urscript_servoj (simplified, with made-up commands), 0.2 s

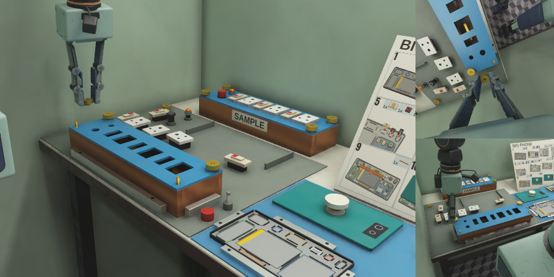R joints -6 27 26 125 -13 28 -42, 373 218 917, 1 11 -99, -99 12 0, 22. Torso joints 392. Base. Camera -69 -619 1200, 64 67 -38, 73 -68 2
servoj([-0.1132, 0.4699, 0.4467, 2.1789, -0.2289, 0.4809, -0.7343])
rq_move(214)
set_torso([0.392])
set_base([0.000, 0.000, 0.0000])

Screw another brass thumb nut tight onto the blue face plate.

servoj([0.0895, 0.4765, 0.6305, 2.2322, -0.2683, 0.5077, -1.1469])
rq_move(229)
set_base([0.000, 0.000, 0.0002])
